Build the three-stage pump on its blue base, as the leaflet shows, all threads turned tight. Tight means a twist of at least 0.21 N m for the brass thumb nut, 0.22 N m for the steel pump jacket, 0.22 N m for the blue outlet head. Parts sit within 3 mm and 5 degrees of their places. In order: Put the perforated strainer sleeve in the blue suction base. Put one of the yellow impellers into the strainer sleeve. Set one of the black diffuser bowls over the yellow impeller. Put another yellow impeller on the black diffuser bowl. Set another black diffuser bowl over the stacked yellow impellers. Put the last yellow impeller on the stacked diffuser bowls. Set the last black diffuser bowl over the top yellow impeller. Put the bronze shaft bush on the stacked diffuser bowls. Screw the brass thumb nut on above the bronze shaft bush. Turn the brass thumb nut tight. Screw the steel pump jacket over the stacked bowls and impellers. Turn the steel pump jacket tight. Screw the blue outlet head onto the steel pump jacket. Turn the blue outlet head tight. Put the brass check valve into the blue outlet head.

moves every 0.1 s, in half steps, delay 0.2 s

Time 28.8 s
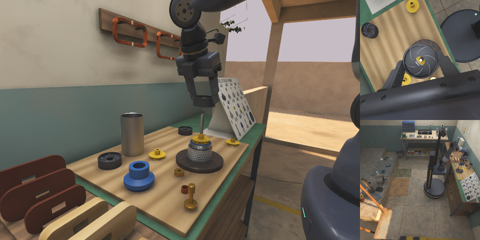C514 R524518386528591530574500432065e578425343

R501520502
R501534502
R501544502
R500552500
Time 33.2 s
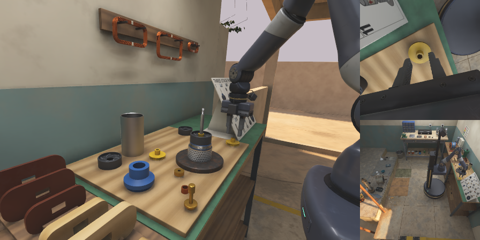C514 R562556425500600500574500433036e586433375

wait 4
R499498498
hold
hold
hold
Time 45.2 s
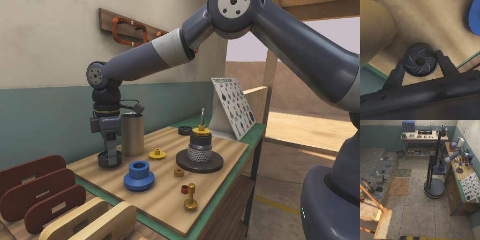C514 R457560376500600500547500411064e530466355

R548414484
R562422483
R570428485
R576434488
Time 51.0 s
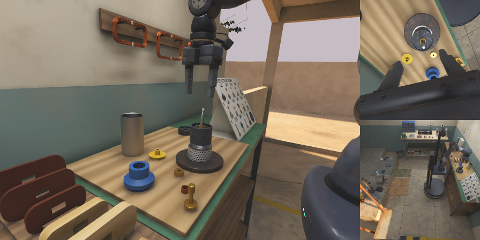C514 R518513387500600500569500427076e585424346

R441562509499410503500
R442574508499410503500
R442584508501412502500
R448588507500422500500
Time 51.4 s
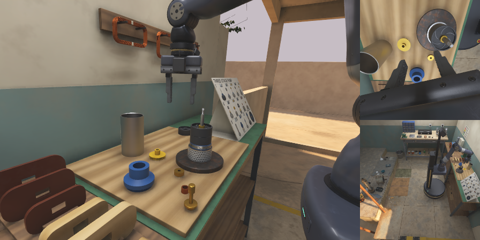C514 R505522389500600500599500486052e572429351

R456590507500432500500
R466588506499446503500
R477578504499462503500
R488556503501478502500
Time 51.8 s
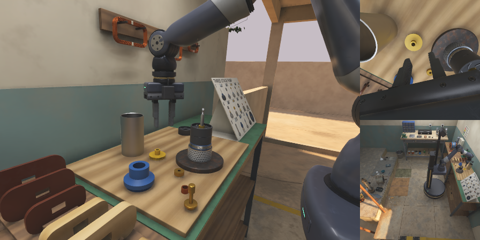C514 R493542390501600500590499544036e557439358

R496536500501490502500
R500516500
hold
hold
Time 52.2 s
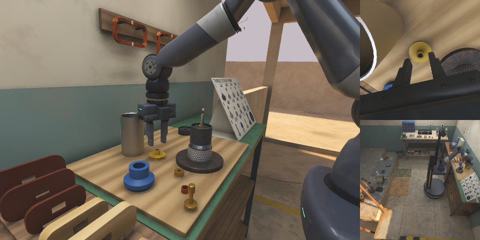C514 R489555391500600500579500561036e550445361

hold
hold
hold
R504496500
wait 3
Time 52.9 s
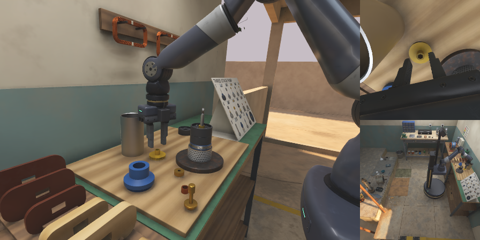C514 R489556391500600500579500561036e550445361

R502512499
R503526501
R503530501
R504524500500500500493
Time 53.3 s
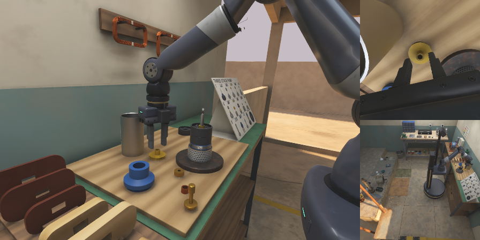C514 R489558391500600500579500561036e549446361

R502516499
R502508499
hold
R503500501
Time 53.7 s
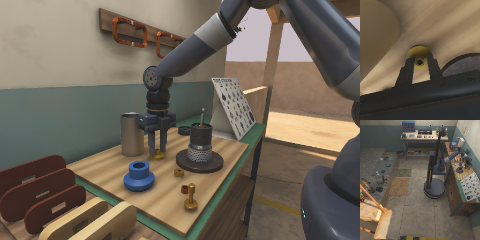C514 R489562391500600500579500561029e547448362

R503500501500500500482
hold
hold
hold
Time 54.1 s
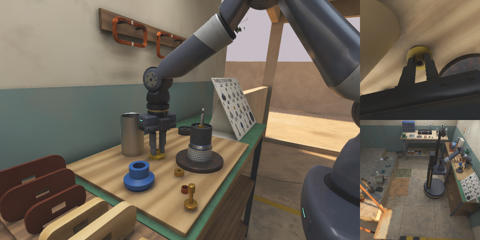C514 R490563391500600500579500561017e547448362

R502494499500500500492
R502476499500500500492
R503454501
R507428500
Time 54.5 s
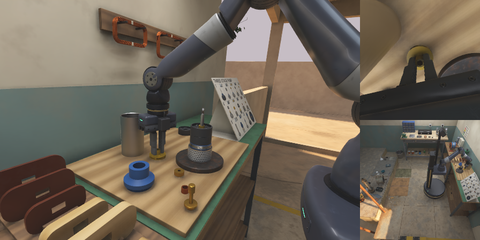C514 R490562391500600500579500561017e547448362

R512412497500502500500
R517402497500506500500
R524404498500508500500
R533406497500510500500
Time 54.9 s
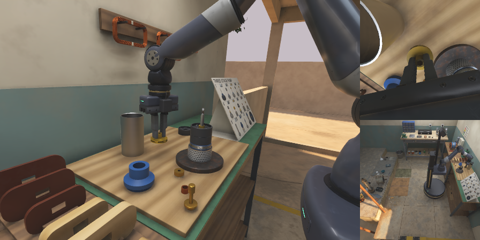C514 R491543391500600500581500559017e556440358

R541410495500512500500
R551416491499514498500
R561424490499518498500
R573438490500522500500
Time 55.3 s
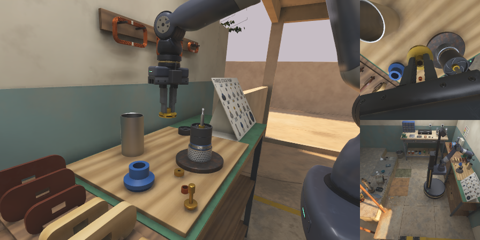C514 R500524389500600500586500552017e568431353

R582452490500524500500
R582476490499526498500
R575500489499524498500
R550516494500516500500
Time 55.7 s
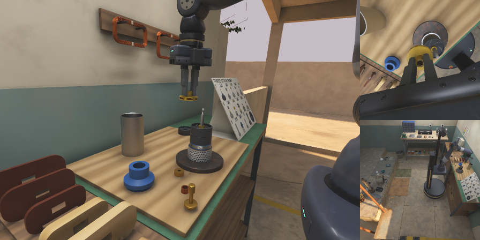C514 R516514387500600500593500536017e584424346

R524522498
R509516499
hold
hold
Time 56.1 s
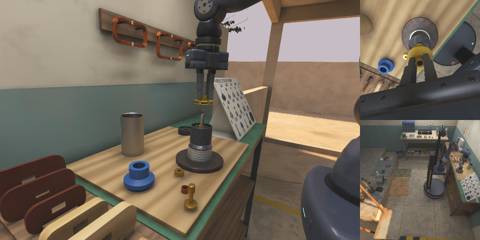C514 R523517386500600500596500529017e588423345

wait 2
R500500500500502500500
hold
R501500502500500500500
R501500502
hold
